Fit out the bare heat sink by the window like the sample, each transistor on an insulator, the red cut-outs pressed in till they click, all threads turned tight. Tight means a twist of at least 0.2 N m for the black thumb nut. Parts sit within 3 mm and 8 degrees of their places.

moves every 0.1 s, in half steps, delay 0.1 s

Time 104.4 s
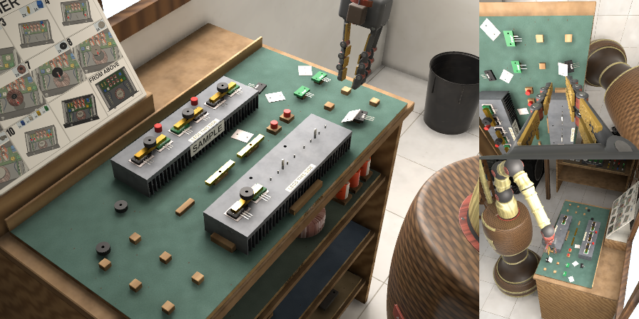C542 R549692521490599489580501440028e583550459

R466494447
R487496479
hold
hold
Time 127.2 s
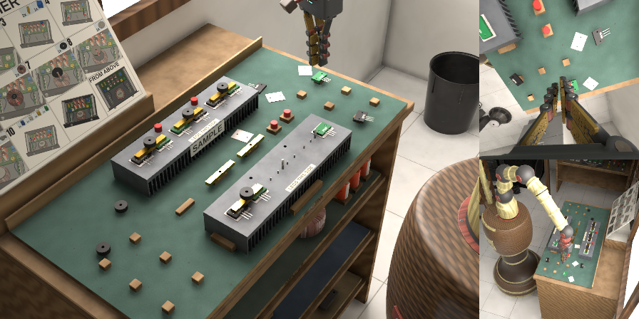C542 R540697555508599507432501574003e571565475

R501530607507420497500
R502536604508422499500
R502542598508426499500
R503546585508438499500
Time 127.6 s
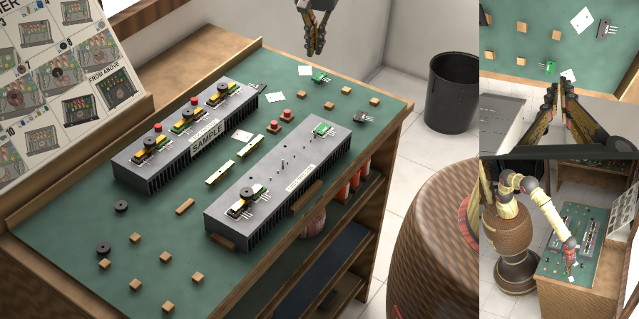C542 R540705576504599513404500528003e570576487

R502548566506452500500
R501542540505470502500
R502532521505484502500
R501516504
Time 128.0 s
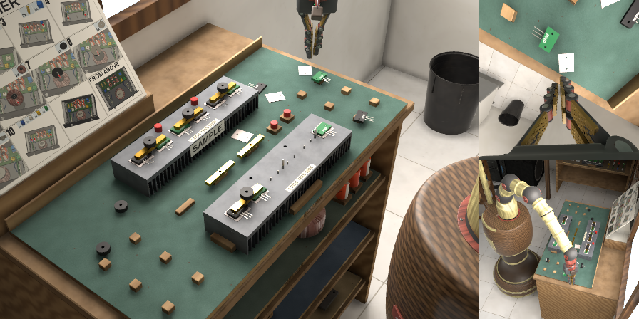C542 R540714586500599516400500504003e570584494

hold
hold
R500496500500500500500
hold
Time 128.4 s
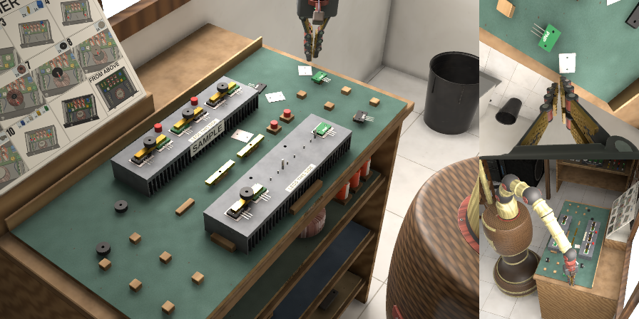C542 R540715586500599517400500503003e570585494

hold
R504502499
R504506499
R502512499
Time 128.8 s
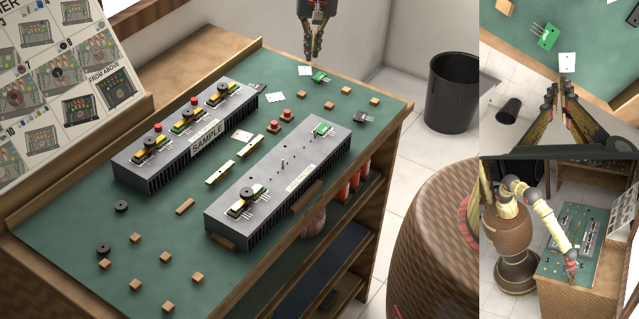C542 R540716586500599517400500503003e570585495

R501512497
R501512497
R503508497
R502504495500504500500
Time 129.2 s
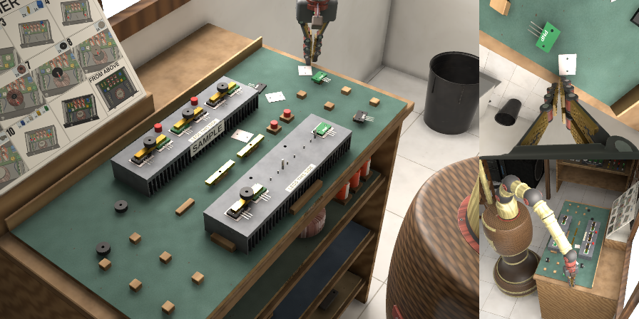C542 R540718586500599517400499504003e570587495

R503504490500506500500
R505504485500512500500
R507504480500518500500
R507504480499518498500
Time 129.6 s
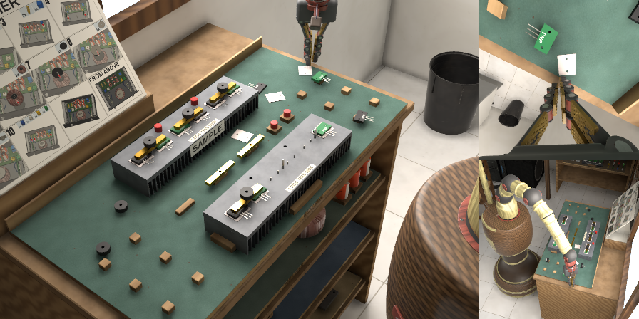C542 R540718585501598518401499512003e570586494

R506504483497512499500
hold
hold
hold
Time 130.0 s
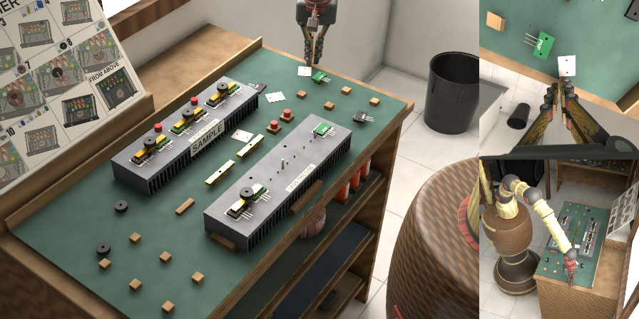C542 R540718584502598517401499517003e569586494

R502496495
R503488497
R502478495498500501500
R498468490496500501540
R491468471488500503540
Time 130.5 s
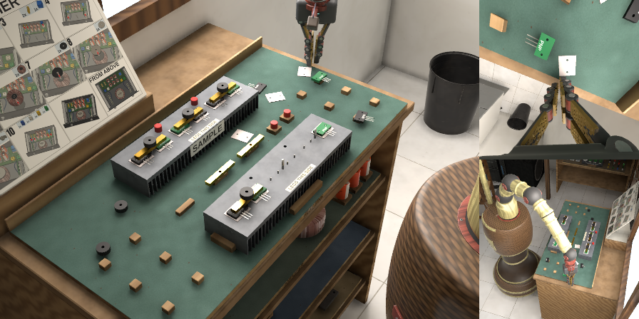C542 R540716583502599516401499517003e570584493

R484472455477500502540
R478478444472500505540
R474484439468500506540
R477492440470500505534
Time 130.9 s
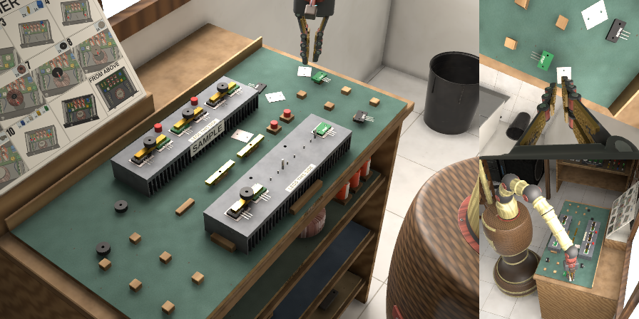C542 R536711573499600499401500517023e569582493

R481498447472500505500
R486502460480500504500
R492506475486500503500
R497502488
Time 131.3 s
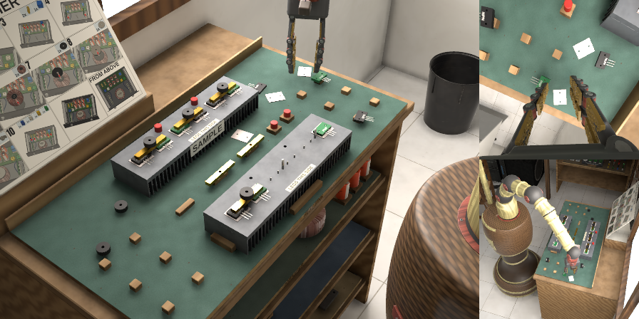C542 R532712565497599484401500517048e568584495

hold
R503496497
hold
hold
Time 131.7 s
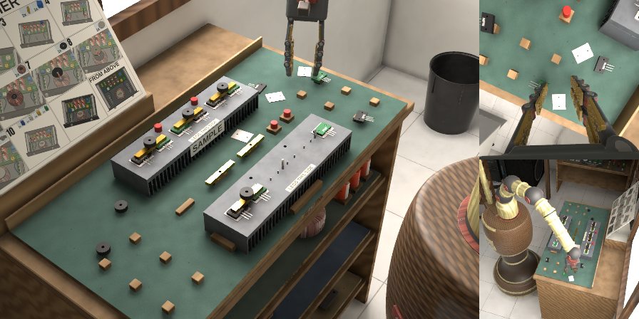C542 R532712564497598483401500517048e568585495

R502498499500500500460
R502498499500500500460
R502496499500500500460
hold
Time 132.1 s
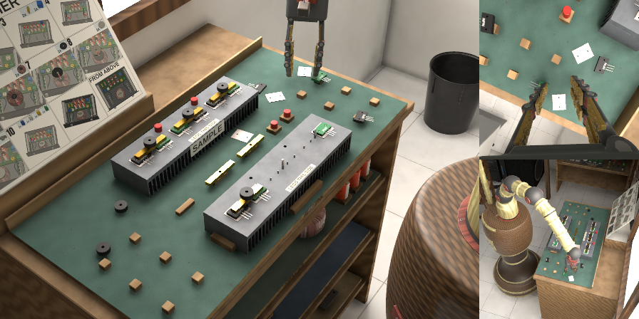C542 R532712564497598483401500517047e568585495

hold
R503498497500500500463
hold
hold
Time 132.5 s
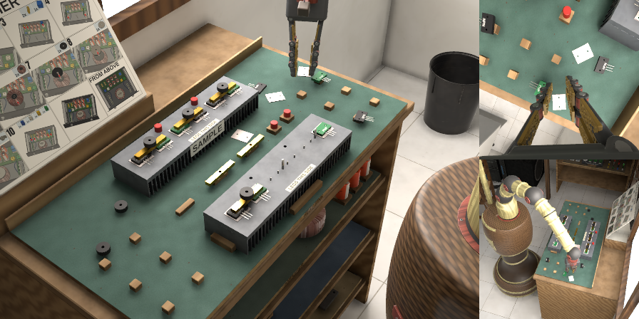C542 R532712564497598483401500517019e568585495

R502496499
hold
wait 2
R502498499
R502504499498502501500
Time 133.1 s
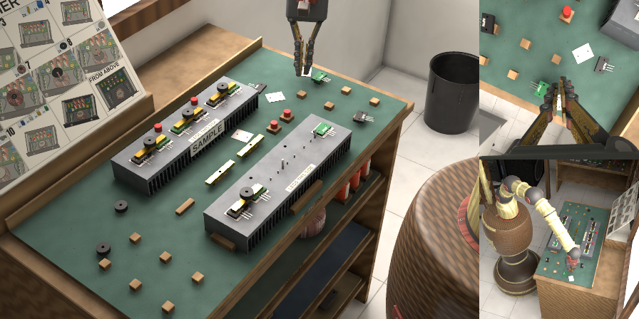C542 R532712564497598483401500517004e568585495

R502514499
R504526499
R502528499
R502520499
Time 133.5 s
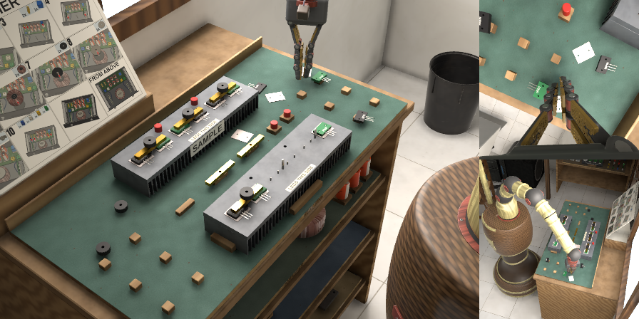C542 R532717564497598482402500518004e567588497

R501508502
R504502505501504502500
R503502512500512500500
R500502517500522500500
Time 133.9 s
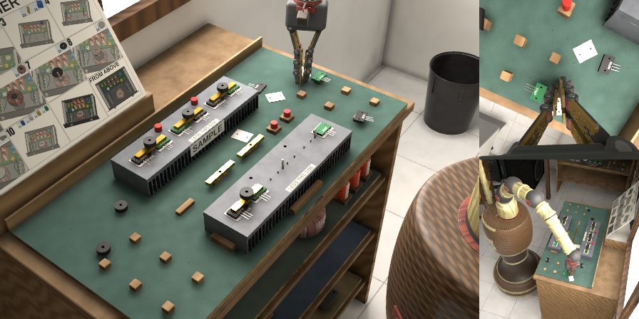C542 R532718565496598482402500521004e567590498

R498502518500528500500
R500502517502534499500
R501502519502536499500
R502502521502538499500
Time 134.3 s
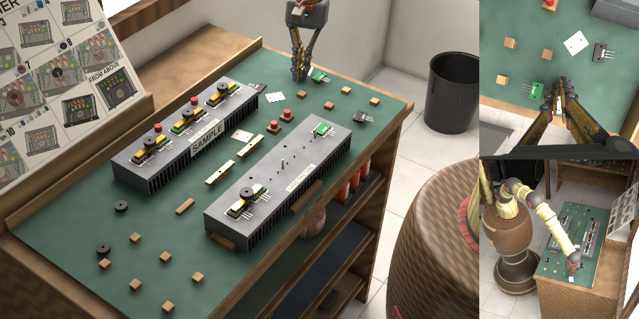C542 R531718568493598483408500538004e568591499

R510502515502530499500
R524502508501518497500
R530502501
R528502500500502500500
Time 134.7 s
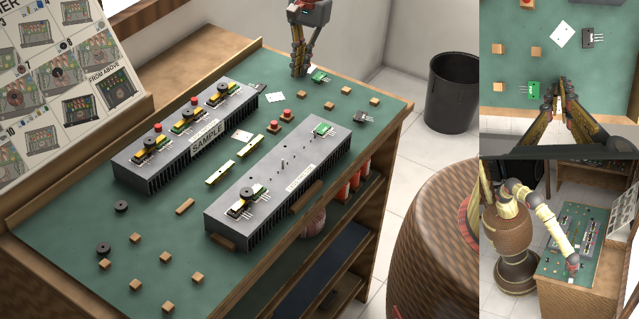C542 R533718571491598485415500553004e570590499

R519502499
hold
hold
hold
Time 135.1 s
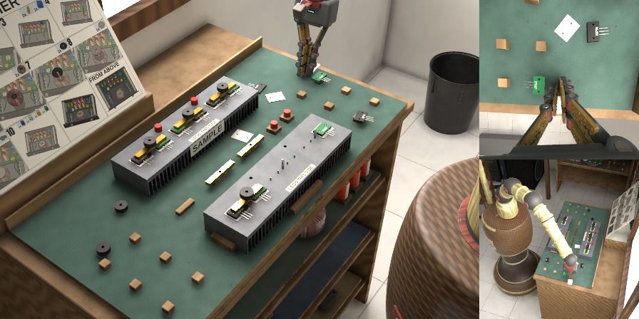C542 R535718571490598485416499554004e571590499

R504494494
R503486492
R502472495
R503462503
R513456523
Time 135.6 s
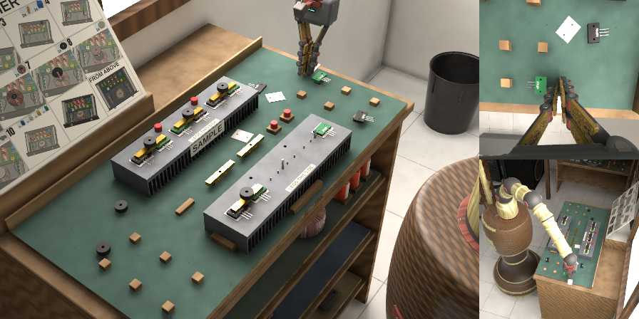C542 R536714571490598485416500554004e572587498

R524462544503500501536
R530488559
R529516557503500501500
R519532538
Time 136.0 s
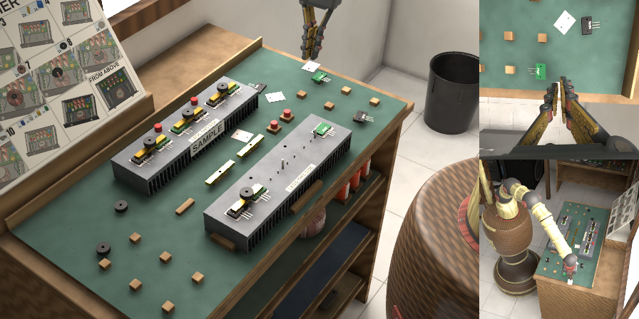C542 R540711580490598486416499554006e574591503

R508528516
R503514501
hold
hold
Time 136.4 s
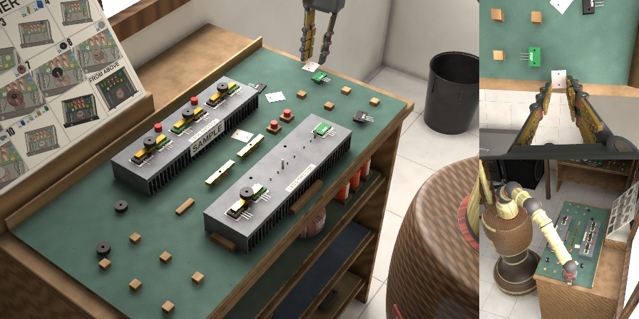C542 R541716583490599486416499554038e574595505

hold
hold
R500502496502500499500
R499504492504502499500
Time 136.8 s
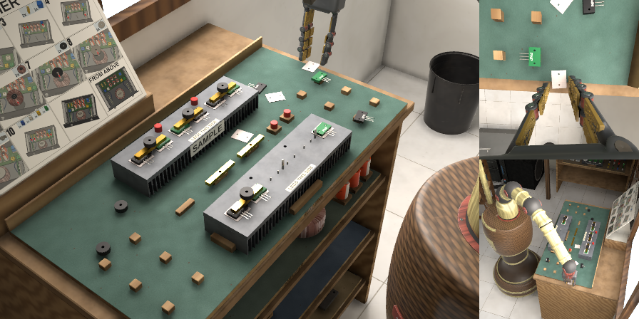C542 R541716583490599487416498554040e574595504

R499506492
R499504496502500499488
R502504499
hold
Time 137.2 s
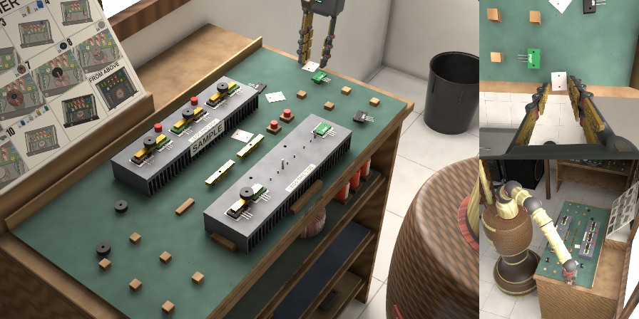C542 R541718583491599488416498554040e574595504

hold
hold
hold
hold
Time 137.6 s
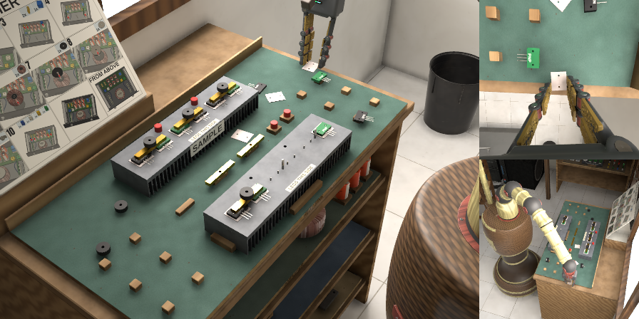C542 R541718583491599489416498554031e574595504

hold
R502496499
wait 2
R504482499
R503464497
R501442480
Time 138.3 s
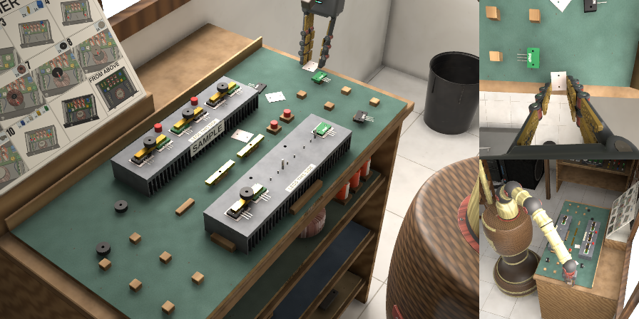C542 R541715583490599489416498554031e574593503

R499432455500502500500
R496430429
R491438407497502499500
R488452393497504499500
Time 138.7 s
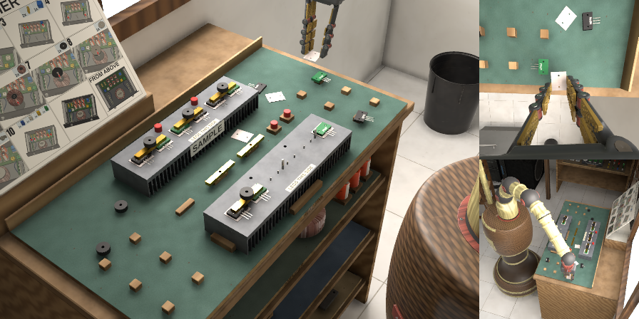C542 R540704573490599490416497555031e575577493

R487460391
R488468389498504501500
R489472386
R489478384497504499500
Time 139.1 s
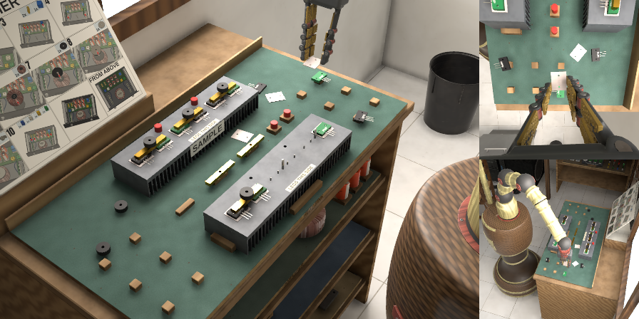C542 R538697551490599490418498557031e576563477

R487480385497504499500
R487484385
R489486384498502501500
R488490382498504501500
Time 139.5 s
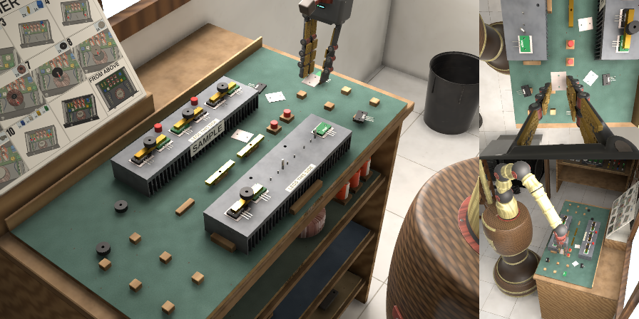C542 R535693528491599490419498559031e576554462

R489494384498504501500
R487498385498504501500
R487506391
R490526414498502501500
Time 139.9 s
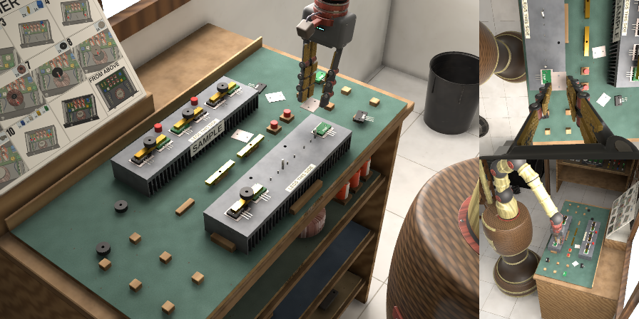C542 R532693502490599491421498561031e578548448

R492544443
R495548470
R496536489
R499518496
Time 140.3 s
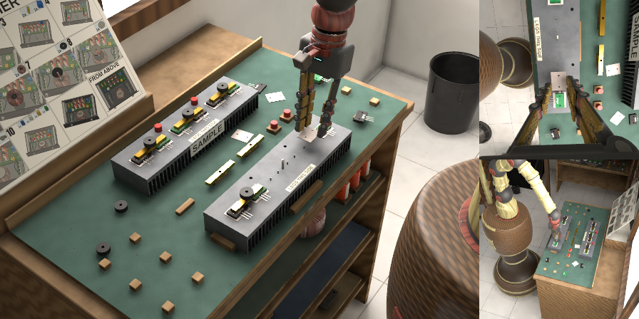C542 R530702494490599489421499562031e575551449

hold
hold
hold
hold
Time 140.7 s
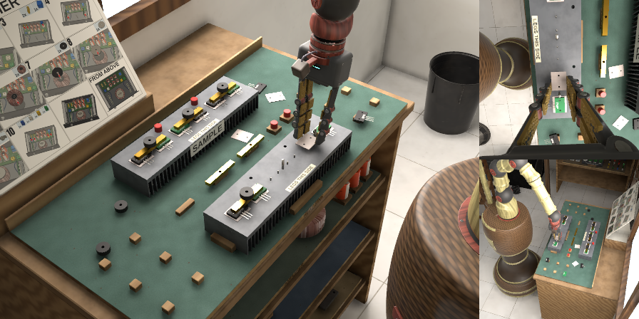C542 R530703494490599490421498562031e574551449

hold
R502500499502500499500
hold
R504502499
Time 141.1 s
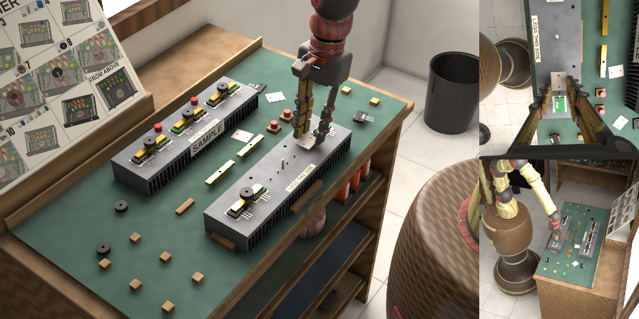C542 R530704494490599490421498562031e574551449

R502502499
R502504499
R502502499501500497500
R502502499503500497500
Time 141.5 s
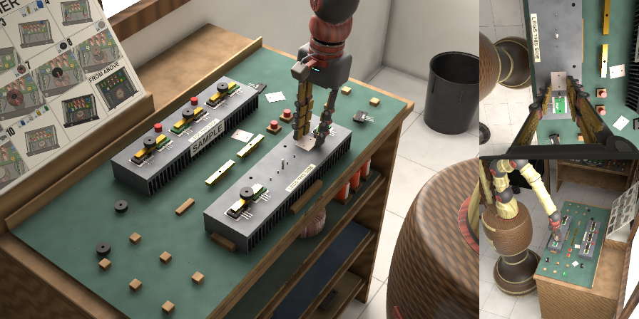C542 R530705494491599490421499562031e573552450

R502500499503500497500
hold
R502496499502500499500
hold
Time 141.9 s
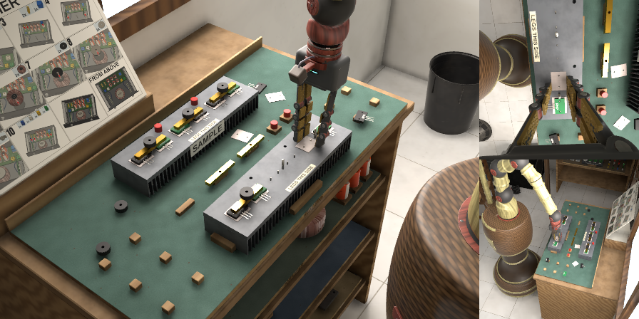C542 R530705494492599492421499562031e573552450

hold
R502496499500500500510
R502498499500500500506
hold
hold
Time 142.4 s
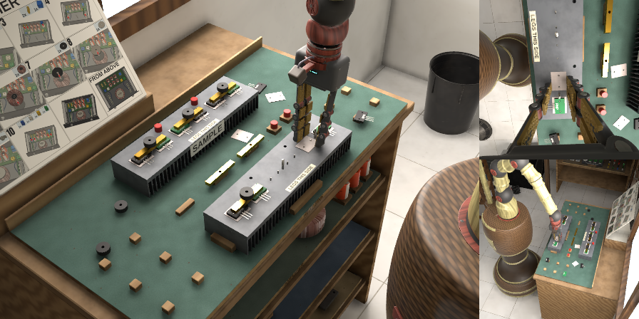C542 R530705494493599492421499562031e572552450

hold
hold
R503496497
hold
hold
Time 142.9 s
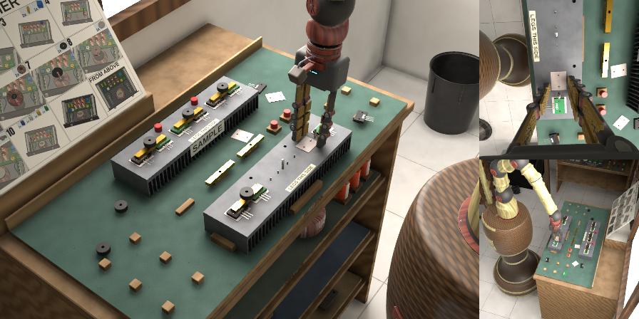C542 R530705494493599492421499562037e573552449

hold
R504484500
R505470502500500500493
R515454511500498500500
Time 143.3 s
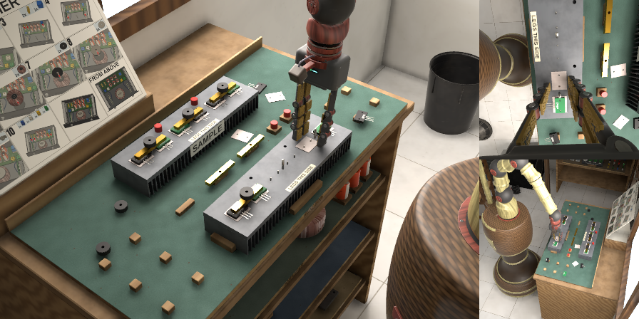C542 R530702494493599492421499561037e574551448

R528452521502496499500
R548466541504490499500
R566490558505486496500
R574510568506484493500
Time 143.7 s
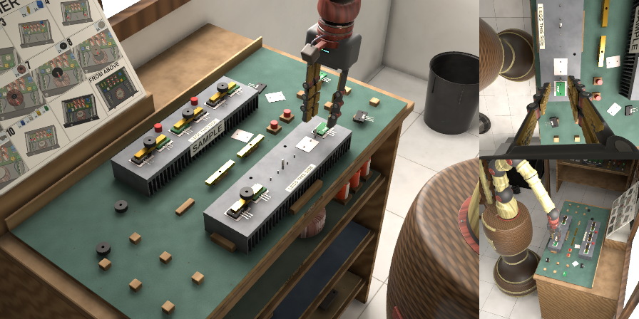C542 R538696502494600494418498557031e579548448

R574520568508484493500
R572528562508484493500
R570536558507484495500
R558544550507486495500
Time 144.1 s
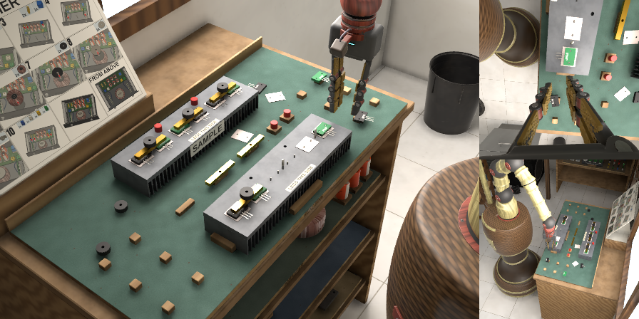C542 R553702515498600497412499547030e582552456

R546546540507490495500
R526542522
R514530509504498499500
R504516500
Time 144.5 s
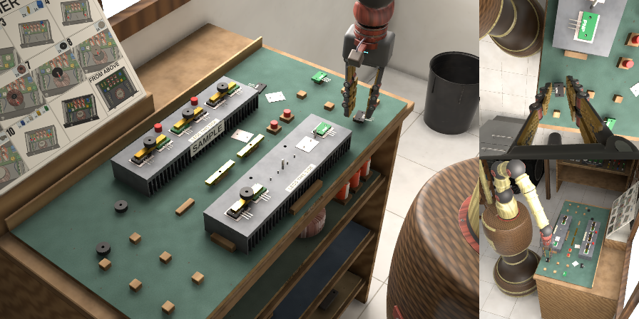C542 R559711521500600500410500543030e582557463

hold
hold
hold
R502504499500498500500
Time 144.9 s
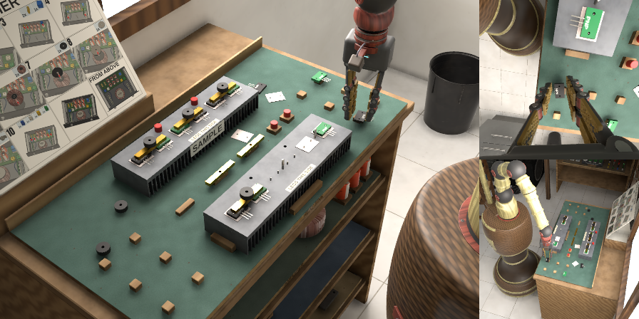C542 R559712521500600500410500543030e581557464

R503508501
R502510499
R502506499
R501506497
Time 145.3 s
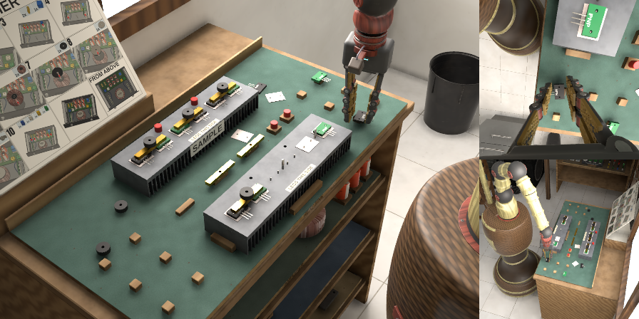C542 R559714521500600500409500542030e581559465

R502504499
R502502499
hold
R502498499501500502470
